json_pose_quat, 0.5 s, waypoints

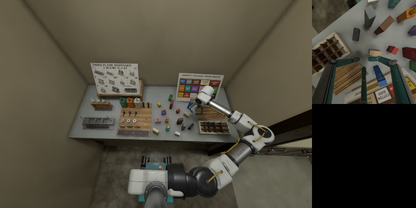R 535 -339 136, -2 0 -100, 89 46 -2, 30, tips 0 -21 199, 19 11 200, -19 11 200. Base. Camera 53 -9 1098, 50 2 -87, 3 -100 -1
{"arm": {"position": [0.535, -0.339, 0.136], "rotation": [0.009, -0.521, -0.854, 0.007], "gripper": 0.030, "thumb": [0.000, -0.021, 0.199], "index": [0.019, 0.011, 0.200], "middle": [-0.019, 0.011, 0.200]}, "base": [0.000, 0.000, 0.000]}

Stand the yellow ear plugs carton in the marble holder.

{"arm": {"position": [0.601, -0.178, 0.137], "rotation": [0.005, -0.836, -0.549, 0.005], "index": [0.018, 0.011, 0.200], "middle": [-0.018, 0.011, 0.200]}}
